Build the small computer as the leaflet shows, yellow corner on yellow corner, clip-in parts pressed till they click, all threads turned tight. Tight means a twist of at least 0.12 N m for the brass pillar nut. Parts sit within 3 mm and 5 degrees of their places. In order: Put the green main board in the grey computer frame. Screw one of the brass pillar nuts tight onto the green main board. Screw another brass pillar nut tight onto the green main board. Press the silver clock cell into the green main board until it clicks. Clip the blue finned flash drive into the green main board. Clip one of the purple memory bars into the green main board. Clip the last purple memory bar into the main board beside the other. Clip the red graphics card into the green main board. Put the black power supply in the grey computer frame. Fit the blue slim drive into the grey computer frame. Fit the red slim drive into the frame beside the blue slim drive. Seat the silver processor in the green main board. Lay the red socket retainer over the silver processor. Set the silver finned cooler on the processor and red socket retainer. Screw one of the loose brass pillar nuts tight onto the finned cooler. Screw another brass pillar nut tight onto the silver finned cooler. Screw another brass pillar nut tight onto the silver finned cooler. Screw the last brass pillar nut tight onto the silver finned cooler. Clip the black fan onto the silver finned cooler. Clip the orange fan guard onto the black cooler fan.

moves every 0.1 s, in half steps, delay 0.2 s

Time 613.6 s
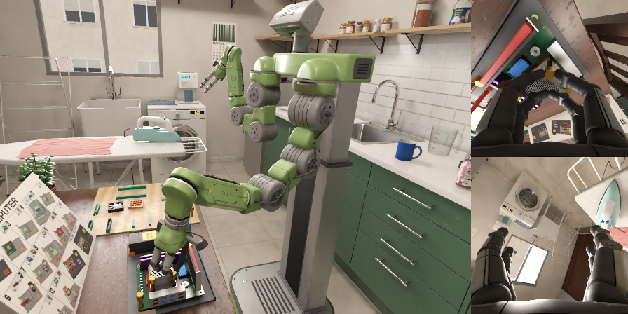C520 R469536661456562565445539426126t518426647i518574647m482574647r482426647e512570599 L459634400483598509442497419013t519514647i518486646m482493644r482505643e526596442

L515498505500624500500
L516498503500624500500
L515498501500614500500
L512498499500574500500
hold
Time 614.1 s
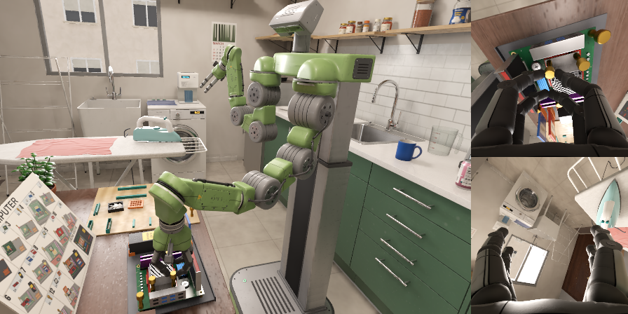C520 R469536661456562565445539426126t518426647i518574647m482574647r482426647e512570599 L463634402500598519401497514013t519514647i518486646m482493644r482505643e520591438

hold
hold
L502494501t500495498i500507498m500503499r500497499
L502490501500490500500t500499500i500501500m500501500r500499500
L496490500500450500500t500501500i500499500m500499500r500501500
L491492500498404499500t500502500i500499500m500498500r500502500
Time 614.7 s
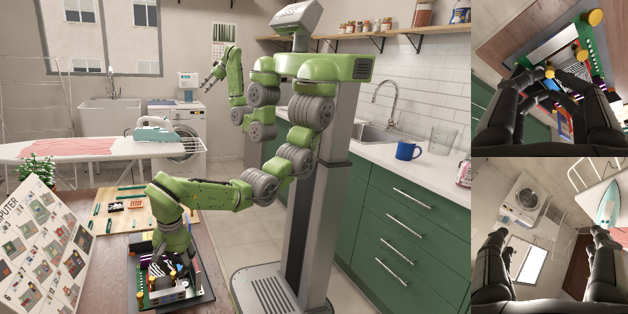C520 R469536661456562565445539426126t518426647i518574647m482574647r482426647e512570599 L463633402502598519403497525013t519515647i518485647m482493644r482505644e520590438

L488498501500380500500t500502500i500498500m500498500r500502500
L488500497499376502500t500503500i500497500m500497500r500503500
L488500492499376502500m500493501r500509501
L490498489500378500500m500492502r500510502
L493498488500378500500t499501500i500499500m500493502
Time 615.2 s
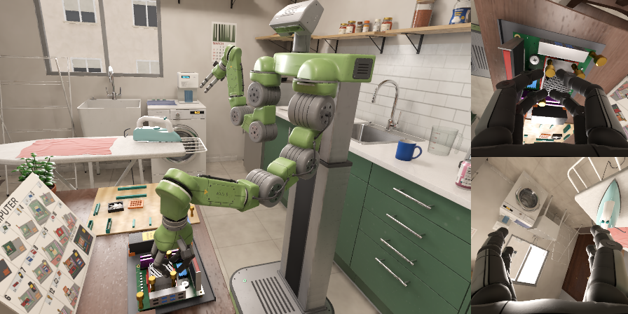C520 R469536661456562565445539426126t518426647i518574647m482574647r482426647e512570599 L460632401485598512427497432020t519518647i518482647m482489644r482510644e525592442

L495498487500378500500i500499500r500505502
L500500487499376502500r500503501
L502500486499376502500
L507500486500376500500m500499500
L509498486500376500500
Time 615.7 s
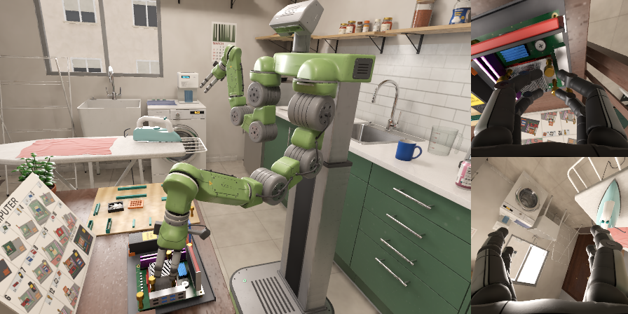C520 R469536661456562565445539426126t518426647i518574647m482574647r482426647e512570599 L458632397482598492528497404022t518519647i518481647m482482646r482518646e528593447

L511498490500376500500
L515498492499376502500
L516498494499376502500e479478497
L517500497500378500500
L515500501500376500500
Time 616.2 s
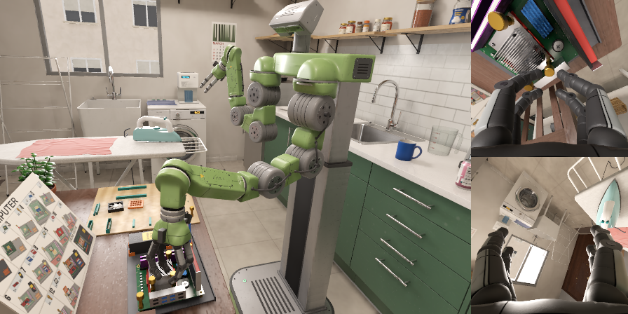C520 R469536661456562565445539426126t518426647i518574647m482574647r482426647e512570599 L461632394499598481598498482022t518519647i518481647m482481646r482519646e525587448

L516498503500376500500
L514498507500376500500
L514498509500376500500
L512498512499376502500e484464479
L509498513499384502500e487486481
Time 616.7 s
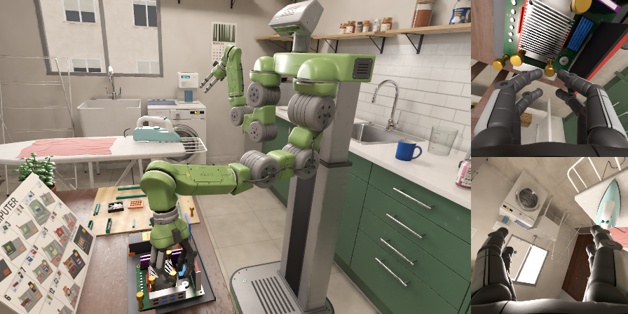C520 R469537661456562565445539426126t518426647i518574647m482574647r482426647e512570599 L465632395517598491560497580022t518519647i518481647m482481646r482519646e519576444

L505504509500424500500e493500488
L503508504
L502506501
hold
hold
